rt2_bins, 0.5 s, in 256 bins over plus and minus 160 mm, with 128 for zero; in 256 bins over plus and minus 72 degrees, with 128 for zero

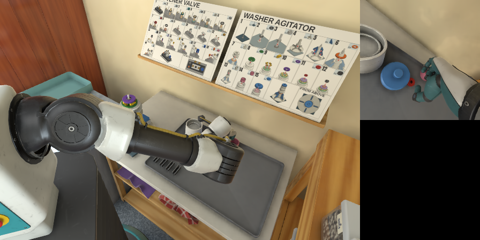R 272 -690 61, 0 1 -100, 60 -80 -1, 25, tips 16 19 106, 16 75 108, 6 44 74, -10 40 66, -21 39 60. Base. Camera -299 -286 820, 70 -22 -68, -27 -96 3

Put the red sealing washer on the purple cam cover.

0 128 128 113 128 128 128 188 128 128 128 128 128 128 128 128 128 128 128 128 128 128 128 128 128 128
